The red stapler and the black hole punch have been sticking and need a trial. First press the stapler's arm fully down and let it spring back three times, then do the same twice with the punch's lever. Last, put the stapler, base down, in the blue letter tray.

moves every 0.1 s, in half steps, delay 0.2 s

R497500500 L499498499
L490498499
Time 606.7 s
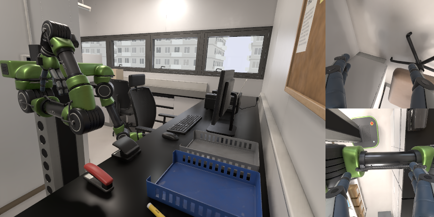C514 R381531433500600500589500454126t500425646i512574647m488574647e427553406 L522690595545588515419533549126t500575645i512426647m488426647e426636559

L479498499
L452498494
L422496490
L395498485
L383496484
L378496483
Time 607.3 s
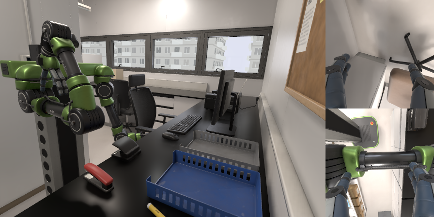C514 R381531433500600500589500454126t500425646i512574647m488574647e427553406 L514690594545588515419533549126t500575645i512426647m488426647e416639558

L377496481
L381498483
L390498485
L410498488
L435498491
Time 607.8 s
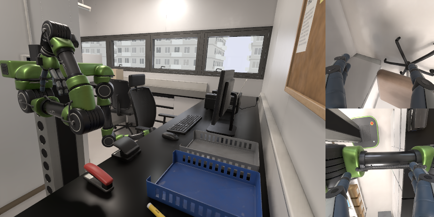C514 R381531433500600500589500454126t500425646i512574647m488574647e427553406 L491690590545588515419533549126t500575645i512426647m488426647e394641552

L459498493
hold
L490500499
hold
hold
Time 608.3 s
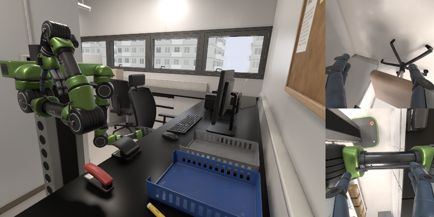C514 R381531433500600500589500454126t500425646i512574647m488574647e427553406 L480689589545588515419533549126t500575645i512426647m488426647e386640550

L499498501
R497494500 L499494501
R497484500e500486500 L499484501e500486500
R497472500e500474500 L500472500e500472500
R499460501e500462500 L500460500e500458500
R499450501e500452500 L500448500e501450501
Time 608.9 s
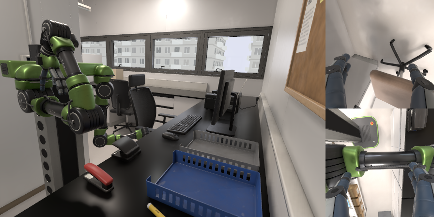C514 R381529433500600500589500454126t500425646i512574647m488574647e427551406 L480688589545588515419533549126t500575645i512426647m488426647e386639550

R499438501e500440500 L500438500e501446501
R499432501e500434500 L499432501e501444501
R497432500e500434500 L499432501e501444501
R496440501e500442500 L499440501e500444500
R497442500e500444500 L499442499e500444500
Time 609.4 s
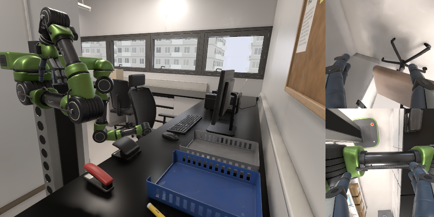C514 R381518433500600500589500454126t500425646i512574647m488574647e427540406 L480676589545588515419533549126t500575645i512426647m488426647e386629550

R497444500e500446500 L499442499e500444500
R499444501e500446500 L499444499e500444500
R499442501e500444500 L499442501e500444500
R497444503e500446500 L499444501e500444500
R497444500e500446500 L499444501e500444500
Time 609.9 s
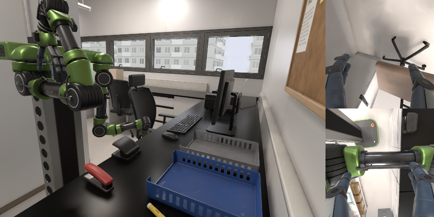C514 R381507433500600500589500454126t500425646i512574647m488574647e427529406 L480665589545588515419533549126t500575645i512426647m488426647e386618550

R497442500e500444500 L499442501e500444500
R497444500e500446500 L499442501e500444500
R497444500e500446500 L497444500e500444500
R497444503e500446500 L499444499e500444500
R497444503e500448500 L499446499e500444500
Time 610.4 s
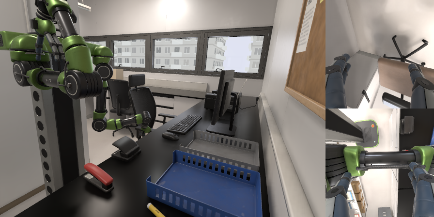C514 R381496433500600500589500454126t500425646i512574647m488574647e427518406 L480654589545588515419533549126t500575645i512426647m488426647e386607550

R499444501e500446500 L500444500e501444501
R497444500e500446500 L499442501e501444501
R497444500e500446500 L499442501e501444501
R497442500e500444500 L499442501e500444500
R497442500e500446500 L499442501e500444500
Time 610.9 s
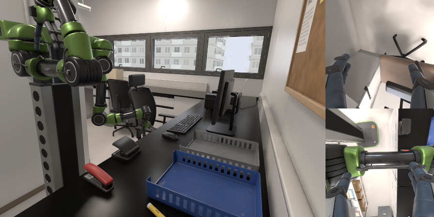C514 R381485433500600500589500454126t500425646i512574647m488574647e427507406 L480643589545588515419533549126t500575645i512426647m488426647e386596550

R497444500e500448500 L499444501e500444500
R499446501e500448500 L499444501e500444500
R497446503e500448500 L499446499e500444500
R497450503e500452500 L499450499e500444500
R496458501e500462500 L499460499e500446500
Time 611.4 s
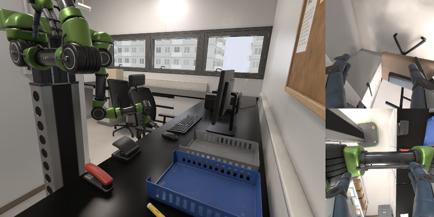C514 R381474433500600500589500454126t500425646i512574647m488574647e427496406 L480632589545588515419533549126t500575645i512426647m488426647e386585550

R497472500 L499470501e500460500
R497484500
hold
hold
hold
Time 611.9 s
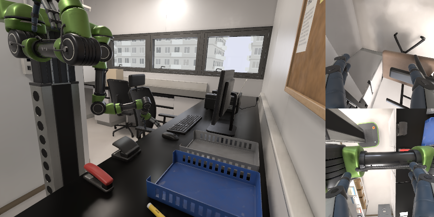C514 R381469433500600500589500454126t500425646i512574647m488574647e427491406 L480627589545588515419533549126t500575645i512426647m488426647e386578550

hold
R499498501501504499500t500501500i500499500m500499500 L499494499499498499500t500499500i500501500m500501500
R503502497507520490500t500509500i500491500m500491500 L496478487487490490500t500491500i500509500m500509500
R510510493511540480500t500512500i500488500m500488500 L493458470476480482500t500488500i500512500m500512500
R516522484517562469500t500511499i500489499m500489499 L492434452462468470500t500489500i500511500m500511500
R520534477521576462500t500510499i500490499m500490499 L493414436452460466500t500489500i500511500m500511500
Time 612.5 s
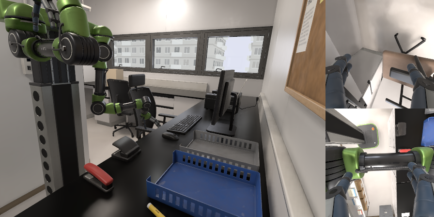C514 R382469433504600503585498447115t500433646i512565647m488565647e424491401 L480625587548587513419539544116t500567646i512434647m488434647e385578550

R526546469526586458500t500511500i500489500m500489500 L497402424445454462500t500489500i500511500m500511500
R534556461528590455500t500512500i500488500m500488500 L506394412441452463500t500489500i500511500m500511500
R543564452530590456500t500512500i500488500m500488500 L514394401438454466500t500489500i500511500m500511500
R551570444534586458500t500507500i500495500m500495500 L523396393436456470500t500489500i500511500m500511500
R557576435537582461500t500507500i500495500m500495500 L526400384436458476500t500498500i500502500m500502500
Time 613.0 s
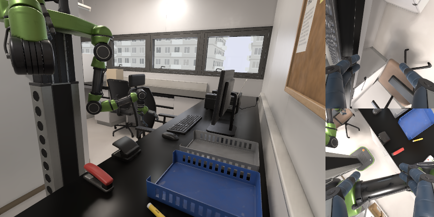C514 R389478427533594509542493410081t500450645i512548647m488548647e396503377 L481607572566575502425566501083t500551646i512451647m488451647e378576547

R561582428540578463500t500503500 L524404377438460483500t500489499i500508499m500508499
R562590424543572466500t500506500i500495500m500495500 L513408371439464493500t500500499i500500499m500500499
R564598422544566470500t500515498i500488499m500488499 L502414366445468501500t500490499i500508500m500508500
R564608422541562473500t500503500i500497500m500497500 L489428361450474510500t500501500i500501500m500501500
R564618425535558479500t500497500i500501500m500501500 L478444358458478517500
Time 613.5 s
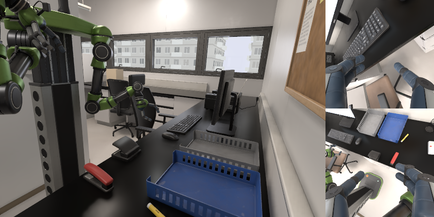C514 R401494413559580508493516401062t500461645i512540646m488540646e371537381 L485588548574566493438565455066t500541645i512459646m488459646e377576551

R562628432527554485500t500493501 L467460356463484522500
R558636439518550490500 L459470354469488525500i500499500m500499500
R552642451509544494500 L455480353473490527500
R547646459499540501500 L450486353477490528500
R540650469490534507500 L447490353479492527500
